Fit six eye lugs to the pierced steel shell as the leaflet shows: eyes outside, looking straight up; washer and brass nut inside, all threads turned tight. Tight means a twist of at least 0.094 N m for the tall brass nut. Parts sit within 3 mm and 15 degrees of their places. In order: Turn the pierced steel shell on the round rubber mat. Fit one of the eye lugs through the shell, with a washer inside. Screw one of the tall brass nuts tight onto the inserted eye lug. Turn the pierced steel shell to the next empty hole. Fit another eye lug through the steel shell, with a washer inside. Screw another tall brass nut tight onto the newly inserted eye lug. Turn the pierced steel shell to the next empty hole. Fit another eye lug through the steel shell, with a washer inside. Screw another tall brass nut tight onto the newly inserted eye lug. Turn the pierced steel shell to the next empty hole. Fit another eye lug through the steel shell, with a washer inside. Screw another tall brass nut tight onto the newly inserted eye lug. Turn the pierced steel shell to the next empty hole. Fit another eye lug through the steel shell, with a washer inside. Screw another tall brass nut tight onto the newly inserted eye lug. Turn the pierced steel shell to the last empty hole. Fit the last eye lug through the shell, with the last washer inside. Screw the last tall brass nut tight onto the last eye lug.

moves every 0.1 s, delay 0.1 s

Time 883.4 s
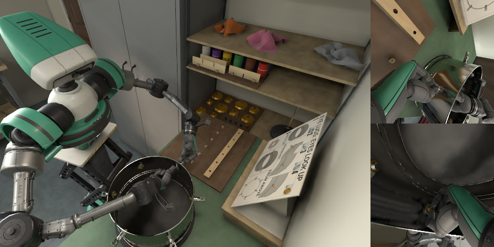C542 R489679377554500584474595517001t518534606i518558608m506543568r490540560l479540554e390646301 L498679385445500416450420532000t516461624i516447625m506455563r490457556l478458551e462662502

R501499500517500525500m500500497r500501497l500501498 L500498499476499467500
R500499500517500525500 L500498499477500467500
R500498500515500523500 L500499500479499469500
R500498500513500521500m500501498r499501499l500501499 L500499500480499473500
R500499500511500517500 L499499500484499479500
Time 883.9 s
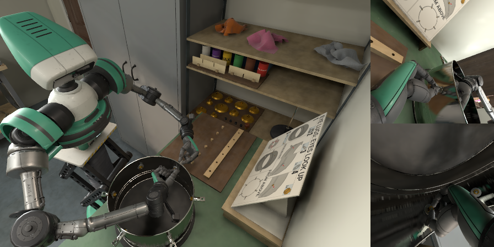C542 R489678377554500584438567540001t518534606i518558609m506544564r490541557l479541552e397650305 L498679385446501416418477552000t516461624i516447625m506455563r490457556l478458551e450676503

R500499500508500512500 L500499500489500484500t500488495e485517485
R500499501504500506500i502491494m500501499r500502499 L500499500494500491500
hold
L499500500499500500500
hold
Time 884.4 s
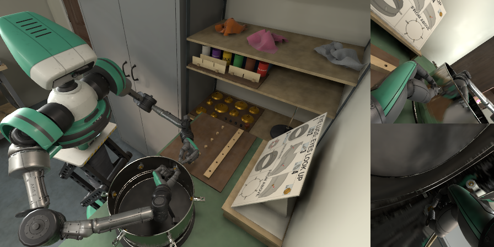C542 R490678377554500584429553546002t518534606i518558608m506545562r490543556l478541551e400652307 L498679385446500416416500554000t516462623i516447625m506455563r490457556l478458551e443684497

hold
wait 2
L499499500
hold
hold
R500500500t500505498i502492496 L499499500501500501500
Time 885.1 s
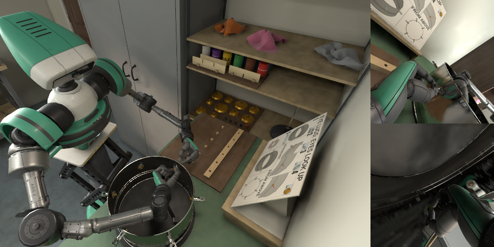C542 R490678377554500584429553546002t518534606i518558608m506545562r490543556l478541551e400651307 L498679385446500416416500554000t515462623i516447625m506455563r490457556l478458551e443684497

R499500499499500498500t500502499i501496498 L499499500502500503500
R499500499496500494500t500499500i499500500 L499499500505501507500
R500500499493500489500i499501500e495493494 L499500499508501513500
R500500500488500482500t500498500i499502500 L499500500514501521500
R500501500484500476500t500497501i500502500 L498501500520500529500
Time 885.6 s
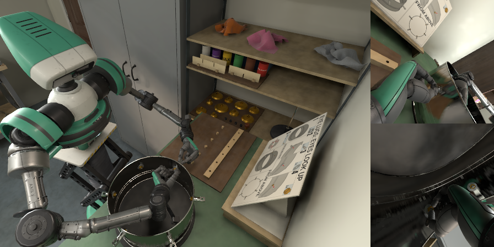C542 R489678377554500584434561543003t518534606i518559609m506545562r490543556l478541551e399650306 L498679385446500416417488554000t515462623i516447625m506455563r490457556l478458551e446681500

R500500500480500471500t500495500i500504499 L498500500525500536500
R499501500478500468500t500495500i500506499m500499505r500498504l500500503 L498500500527500540500
R499501500478499466500t500498500m500498507r500499503l500499503 L499500501528501541500
R499501500478499466500t500501500i500502500m500499508r500498507l501498506 L499500501528501541500e527472483
R500501500478500466500m500500506r500499504 L499499500528500541500
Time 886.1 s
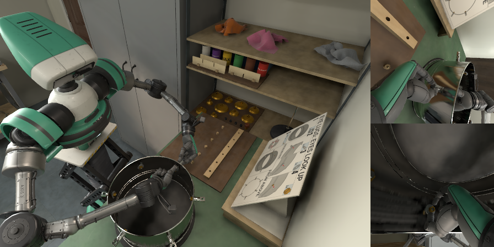C542 R489679377554500584477596515012t518528606i518565608m506544567r490542559l478541553e391647301 L498679385446499416447423535000t514462623i516447625m506455563r490457556l478458551e460663504

R500501500478501467500t500501500m500500505r500500504l500500503 L499498500528500541500
R499502500479500470500r500500502l500500502 L499499501526501538500t503487496
R499500500482500473500r500500502l500500502 L499498501523501534500
R500500500486500479500 L499499500517501526500
R500500501491500485500r500500502e495503500 L499499500512501518500
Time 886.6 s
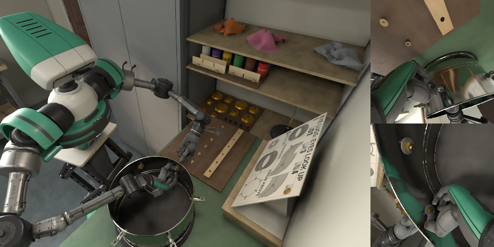C542 R489680377554500584533592479010t518529606i518565608m506543574r490541564l478539559e383645299 L497679386446500416512401492000t515462624i516447625m506455563r490457556l478458551e471654489

R500500500495501492500r500499501 L499499500506501509500
Rr500499501
hold
hold
R500500500504500506500t500502500i500497500 L500500499499500499500
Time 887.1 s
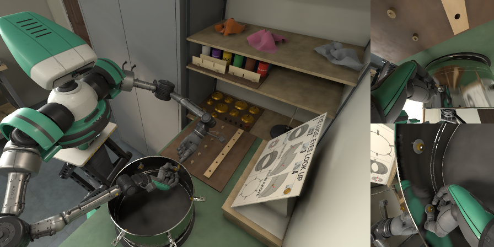C542 R489680377554500584545585471010t518529606i518565608m506543574r490540566l479539559e382646299 L497679386446500416528406481000t515462624i516447625m506455563r490457556l478458551e472653484

R500500500508500512500t500505500i500495500
R500499500509500514500i500495500 L500499500498500499500
R499499500508500512500t500499500i501495500 L500499500498500498500
R499499500505500508500t500497500i501495500
R500500500503500504500i501495500 L500499500498499497500
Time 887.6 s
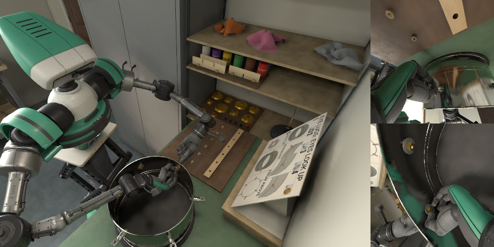C542 R489680377554500584529594481004t518532606i518560608m506543574r490540566l479539559e384644299 L497679385446500416526405483000t515462624i516447625m506455563r490457556l478458551e472653484

R500499501503499505500i500497500 L500499500495499493500
R500499501505499508500t500503499i500498498r500500499 L499499500492500488500
R500498501508500513500t500506498i500496497m500500497r500500497l500500498 L499499500488500482500
R499498500511501517500t501508497i501494496l501500497 L499500500484500476500
R499498500514500521500t501505498m500500497r500500497e510499502 L500499500480500471500e488507528
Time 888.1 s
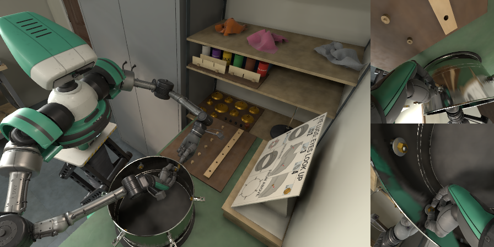C542 R490680377554500584516598490003t517532606i519557608m506543573r490540565l478540559e386644299 L497679385446500416510401494000t516462624i516447625m506455563r490457556l478458551e470655490

R500499500515500523500t500503498i501495497m500500497r500500497l501501498 L500499500478500468500
R500499500516500524500t500502498m500500497r500500497l500500498 L500499500477500467500
R500499500516500524500m500500497r500500497l500500498 L500499499477500467500
R500498500516500524500t500503498i501493496m500500497r500500497l500500498 L500499499477499466500
R500498500516500524500t500504498m500500497l500501498 L500498499477499466500
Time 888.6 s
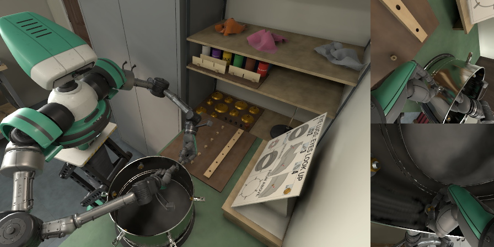C542 R489679377554500584475596516002t518533606i518557608m506544568r490540560l479540555e391645301 L498679385445500416456415529000t516462624i516447625m506455563r490457556l478458551e463661502

R500499500516500524500i502492496m500500497r500501498l500501498 L500498499476499466500
R500499500515500523500m500500497l500501498 L500498499476500467500
R500499499514500521500i502492495m500501498r500501498 L499498499478500469500
R500499500513500519500r499501499 L499499500481499473500
R500499500510500516500 L500499500484499478500
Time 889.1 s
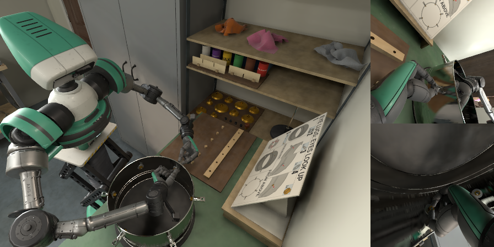C542 R489678377554500584440570539002t518534606i519558608m506544564r490541557l478541552e398649305 L498679385445500416420471552000t516462624i516447625m506455563r490457556l478458551e450675503

R500499500507500511500t500502498i501493496m500501499r500501499l500501499 L500500500488499484500
R500499500504500506500i500494496r500502499
Rt499501499i500494497e501497500 L499500500498500498500
Rt499499500i500496498m500500501 Lt500487495
Rr500500501l501499501
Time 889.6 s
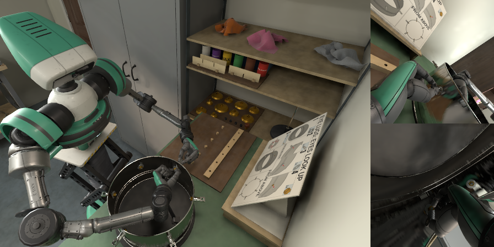C542 R490678377554500584428553546002t518534606i518558608m506545562r490543556l478542551e401650307 L498679385446500416416500554000t516462624i516447625m506455563r490457556l478458551e443684497

Ri501497498 L500499500
R499499499t500501500i500499500r500499500l500500501 L500499500501500501500
R499500499499500498500t501501500i500501500m500500499r500500499l500501499 L499499500502500503500
R499500499497500495500t501499500i500501500 L499499500505500508500e510489511
R499500499494500491500t501498500i500502499l500500499 L499500500509501513500
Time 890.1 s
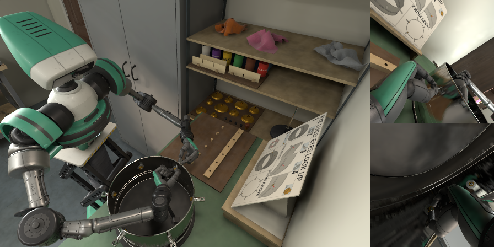C542 R490678377554500584429554545004t518533606i518558609m506545563r490542556l478542551e401650306 L498679385446500416416497554000t515461624i516447625m506455563r490457556l478458551e443684497

R499500499490500486500t500497501i499502500 L499500500514501521500
R500500500488500482500t500496500i499506500m500500502r500500501l500499501 L499500500519501529500
R499501500485500478500t499498500m500499505r500499502l501497503 L498500500524501535500
R499501500484500475500m500499506r500498506l500499504 L498500500527500539500
R499500500483500474500m500500506r500499504l501498504 L498500500528500540500
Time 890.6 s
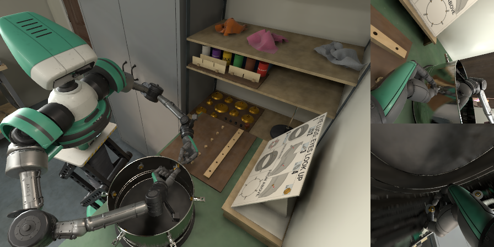C542 R490679377554500584447578534011t518529606i518564608m506545565r490542557l478541552e396648304 L498679385445499416428450548000t514461624i516447625m506455563r490457556l478458551e455669505

R499500500483500475500m500500506r500498504l501499506 L499500500528500541500
R499500500483500475500m500499505r500499505l501499504e487491493 L499500501528501541500
R500501500483500475500 L499499501528501541500
R500501500483500474500l500500501 L499498500527501540500e521482465
R500501500483500475500m500500501l500500501 L499498500527501540500
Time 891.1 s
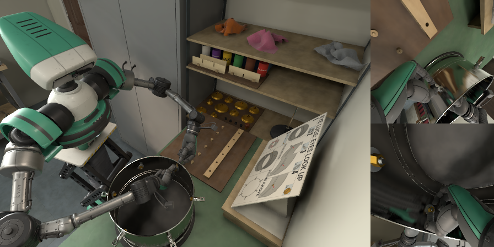C542 R489679377554500584490599506010t518529607i517565608m506543573r490540565l479539558e389644300 L497679385446500416487401509000t514461624i516447625m506455563r490457556l478458551e467657496

R500500500483500475500 L499498500527501541500
R500501500483500475500 L499499500527500540500
R499501500485500476500 L499499499525500537500
R499501500487500479500 L499499499522501534500
R500500500490500484500 L499499500516501526500t503488495
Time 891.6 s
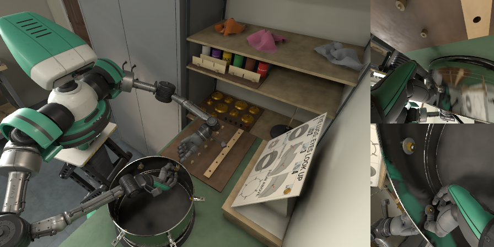C542 R490680377554500584535591478010t518529607i517565608m506543574r490540566l479539559e384644298 L497679386446501416554423465000t514461624i516447625m506455563r490457556l478458551e474651474

R500500500492500489500 L499499500511500518500
R500500500496501494500 L499499500506500509500
hold
L500500500
hold
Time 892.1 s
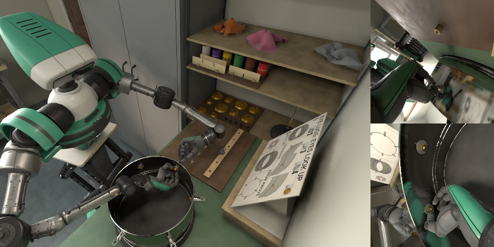C542 R490680377554500584550581468010t518529607i517565608m506543574r490540566l479539559e381647299 L497678386446501416572449453000t515462623i517447625m506455563r490457556l478458551e474650462

hold
hold
hold
hold
L501500500
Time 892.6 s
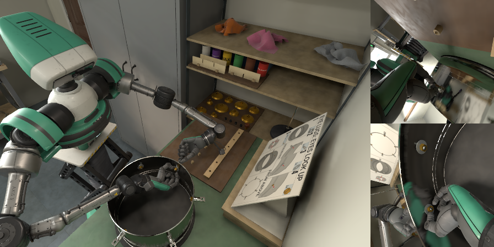C542 R490680377554500584550581468010t518529607i517565608m506543574r490540566l479539559e381647299 L497678386446500416572448453000t515462623i517447625m506455563r490457556l478458551e474650462

hold
hold
hold
R500499500498500498500t500505500i501494500 L500499500499500499500
R500499500497500496500 L500499500498499499500
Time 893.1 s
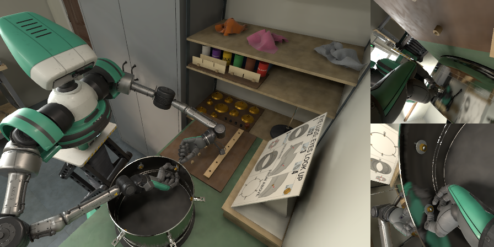C542 R490680377554500584550581468010t518529607i517565608m506543574r490540566l479539559e381647299 L497679386446500416572448453000t515462623i517447625m506455563r490457556l478458551e474650461

R500500500497500496500i501494500 L500500500498499498500
Ri501494500 L500500500498500498500
Rt500496500i500494500 L500500500498500497500
R501499500501500501500t500498499i500498499e500502501 L500500500498500497500
R500499501503500504500t500503498i500497497m500500498r500501499l500500499 L500499500496500493500
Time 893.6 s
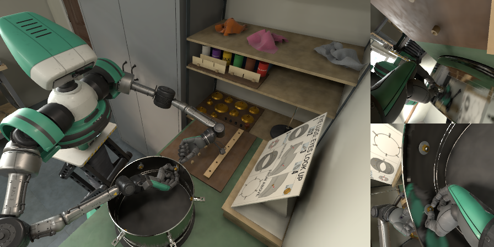C542 R490680377554500584553577466004t518531607i518557609m506543574r490540566l479539559e381648299 L497679386446500416570444456000t515462623i517447625m506455563r490457556l478458551e474650463

R500498501506500508500t500507497i501495495m500500497r500500497l501500497 L499499500492500488500
R499498501508500513500t501506497i502494496m500500497 L499500501487500481500
R500499500511500517500t501507497i502492496m500500497r500500497l501501497 L500500501483500475500e500502536
R500499500513500520500m500500497r500500497l501501497 L501500500480499470500
R500498500514500522500t500505497m500500497r500500497 L500500500478499467500
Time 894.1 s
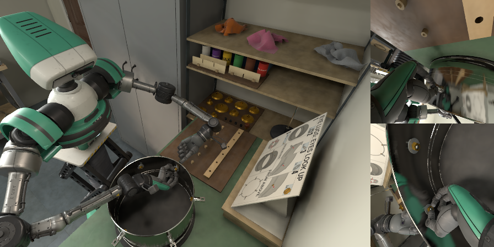C542 R490680377554500584535591478002t518534606i520557608m507543570r490540562l479540556e383645299 L497679386446500416547417469000t516462623i516447625m506455563r490457556l478458551e474651474

R501498500515500523500t501506497m500500497r500500497l500500498 L501500500476500465500
R501498500516500524500m500500497r500500497l500500498 L501500500476500465500
R501498500516500524500m500500497l500500498 L501500499477500466500e487508534
R501498500515500523500m500500497r499501498l500501498 L500499499477499466500
R501498500515499523500 L500499499476499465500
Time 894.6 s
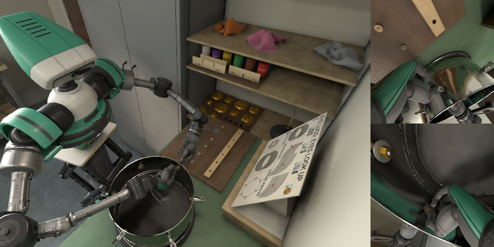C542 R489679377554500584494600504002t518534606i520557608m507543565r491540558l479540552e388645300 L498679385446500416487401508000t516462623i516447625m506455563r490457556l478458551e469655494

R502499500516500523500 L500499499476500465500
R502499500516500523500m500501499r500502499l500501499 L500499499476500466500
R502499500516500523500 L500498499476499466500
R502499500515500524500e515503507 L500498499476499466500
R501499500515500523500 L500498499476500466500
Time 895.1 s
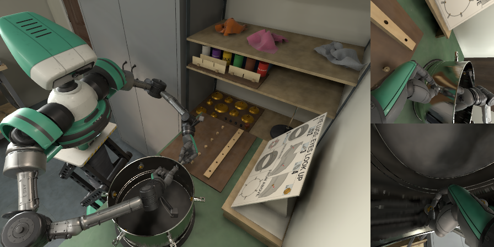C542 R489678377554500584455584529002t518534606i520557608m507544563r490542556l478542551e394648303 L498679385446500416433439543000t516462623i516447625m506455563r490457556l478458551e459664505

R502499500514500521500 L500499499478500469500
R501499500513500519500 L500499499480499472500
R501499500510500516500 L500499500484499478500
R501500501507500512500 L500499500488500484500
R501500501 L500499500493500492500t500487496
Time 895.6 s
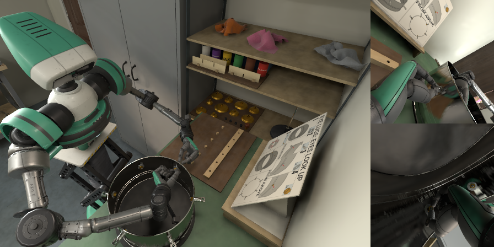C542 R490678377554500584430556544002t518534606i520557608m507544563r490542556l478542551e400650306 L498679385446501416416494554000t516462623i516447625m506455563r490457556l478458551e446681500

L500499501
R500500501500500500500 L500499501499500500500
hold
Rt500504498i500493497
R500500500t500502499i500498499 L500499500500500501500
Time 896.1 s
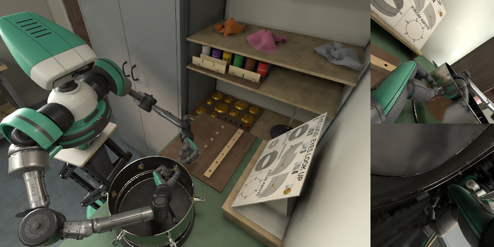C542 R490678377554500584429553545002t518534606i520557608m507544563r490542556l478542551e401651307 L498679385446500416416500554000t516462624i516447625m506455563r490457556l478458551e443684497

R500500500499500498500t500499500i500501500 L500499500502501503500
R500500500496500494500t500498500 L499499500505501508500e510488510
R500500500493500489500t500497501i500502500 L499499500509500513500
R499501500488500482500t500497501i500502500 L499500500514500522500
R499501500484500476500t500496500i500506499m500500502r500499501l500499501 L498500500520501530500
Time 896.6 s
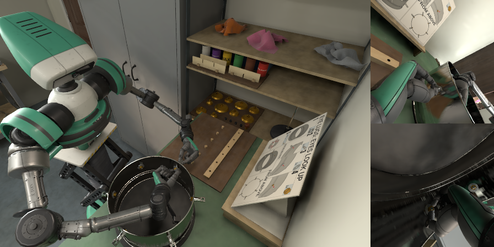C542 R490678377554500584435564541005t518532606i519560609m507544563r490542556l478542551e400650306 L498679385446500416417483553000t515462624i516447625m506455563r490457556l478458551e447680501

R499500500480500471500t500498499i499506499m500499506r500497503 L498501501524501536500
R499500500479500468500t500499500i499504500m500498507r500499506l500499504e482489489 L498501501527500540500
R499501500478500466500i499501500m500499507r500499505l500499503 L499501500529500542500
R499501500478500466500m500500505l501499506 L499500501529501542500
R500501500477500466500r500500502 L499499501529501542500
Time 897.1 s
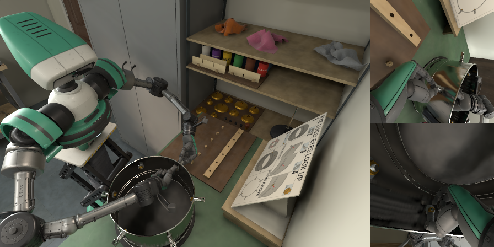C542 R490679377554500584483598511010t518529606i518565608m507543571r490540562l478540554e391646301 L498679385446499416454417530000t514462624i516447625m506455563r490457556l478458551e461661504

R500502500478500467500r500500502l501499504 L499499501528501541500e522481468
R500501500480500469500r500500502l500500502 L500499500526501538500
R500500500482500473500m500500501r500500502 L500499500523501534500
R499500500486500479500r500500502 L499499500518501526500
R499500501491501486500 L499498500512500518500
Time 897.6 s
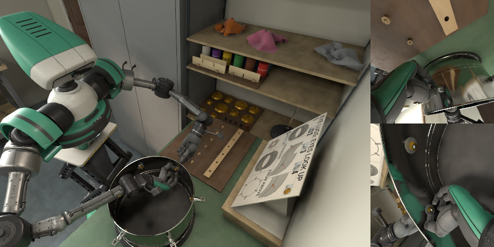C542 R490679377553500585537590477010t518529607i518565608m507543574r490540565l479539559e384644299 L498679385446500416519403488000t515462624i517447625m506455563r490457556l478458551e471653489

R500500501495501492500 L499499500506500509500
hold
hold
hold
hold
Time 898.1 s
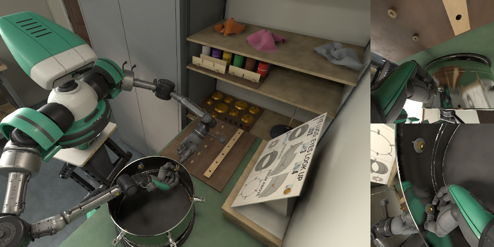C542 R490680378554500584545584471010t518529607i518565608m507543574r490540566l479539559e382646299 L498679385446500416530407480000t515462624i517447625m506455563r490457556l478458551e473652483

R500500499503500504500t500503500i500497500
R500500499505500508500t500505500i500495500 L500500500499500499500
R500500500505500509500i500495500 L500500500498500498500
R500500500505500508500i500495500e504493499
Rt500497500i501495500 L500499501499500498500
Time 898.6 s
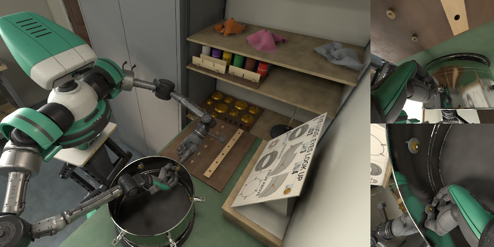C542 R490680377554500584536590476004t518533607i518560608m507543574r490540566l479539559e383645299 L498679385446500416529406482000t515462624i517447625m506455563r490457556l478458551e473652484

R500499500502500503500i501495500 L500499500498500497500
R499499501503500505500t500499499i500499499 L500499500495500493500
R500498501506500509500t500504498i500498498m500500499r500500499l500500499 L500499500492500489500
R500499500509500514500t501507497i501496497m500500497r500500497l500500497 L499499500488500482500
R500499500512500518500i501495497l501500497 L499500500484500475500t503487495
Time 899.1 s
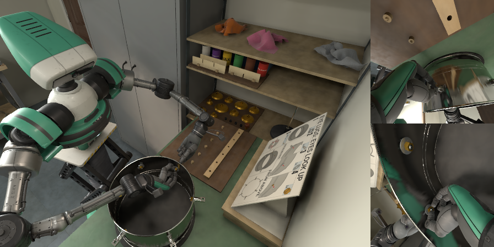C542 R490680377554500584525595484003t518532606i518557607m507543574r490540565l478539559e385643299 L498679385446500416516402490000t515462624i516447625m506455563r490457556l478458551e472653487

R499499501514500522500t500505498i501494497m500500497r500500497 L500500500480500470500e488507529
R500498501516500525500t500506497i501493496m500500497r500500497l501501498 L501499500478500468500
R500498500517500526500m500500497l501501498 L500499500477500466500
R500499500517500526500m500500497r500500497l500500498 L500499499476500466500
R500499500517500525500m500500497r500500497l500500498 L500499499476500466500
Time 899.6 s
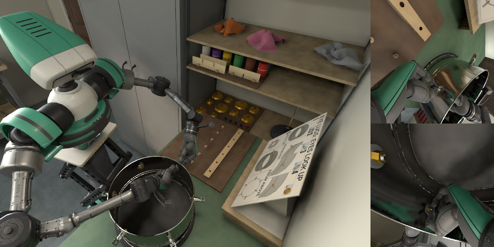C542 R490679377554500584484598510002t518534606i518558608m507543569r490540561l479540555e390644300 L498679385446500416461411525000t516462624i516447625m506455563r490457556l478458551e465657500

R501499500517500525500 L500499499476499466500
R501499500517500526500m500500497r500501498l500501498 L500498500476499466500e478526508
R501499500517500526500e516505508 L499498499477500467500
R501499500516500524500 L500499499478500469500
R501499500514500521500m500501498r499501499l500501499 L500498500480499472500
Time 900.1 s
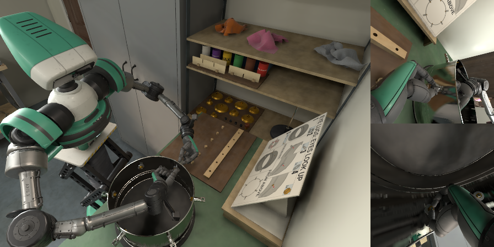C542 R490678377554500584443574536001t518534606i518558608m507543565r491541558l479541552e397647304 L498679385445501416422464551000t516461624i516447625m506455563r490457556l478458551e454670505

R500500500511500516500 L500498500484499478500
R500500500507500512500 L500498500488499484500
R500500501504500506500m500501499r500501499 L500498501493500491500t500488496
L500498501497500497500
hold
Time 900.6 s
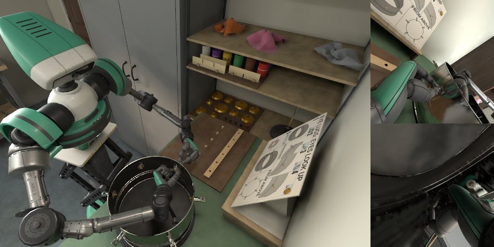C542 R490678377554500584429553546002t518534606i518558608m507545562r490542556l478542551e401650307 L498679385446501416416500554000t517462624i516447625m506455563r490457556l478458551e444683498

hold
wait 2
R499500500t500502499i501496498 L500498500500500502500t499487495
R499500500499500499500t501500500i500499500 L499498500502500504500
R499500500497500496500t500499500i500501500 L499498501505501507500
R499500500494500491500t500498500i500502500 L499498500509501512500
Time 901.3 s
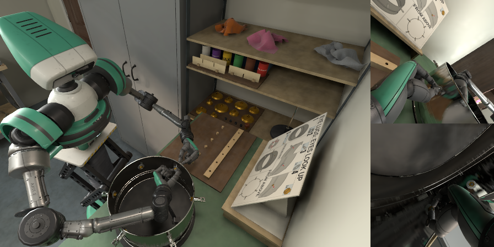C542 R490678377554500584430555545003t518534606i518558608m507545562r490542556l478542551e401650307 L498679385446500416416495554000t516461624i516447625m506455563r490457556l478458551e444682498

R499500500491500486500t500497500i500503500 L499499500514501521500
R499500500488500481500t500497500i500503500 L498500500519500529500
R499500500485500478500t500496500i499504500 L498500501524500535500
R499500500484500476500t500498500i499504500m500499505r500498503l500500502e487490491 L498501501527500539500
R499500500483500475500m500499506r500498506l501498505 L499501501528500541500
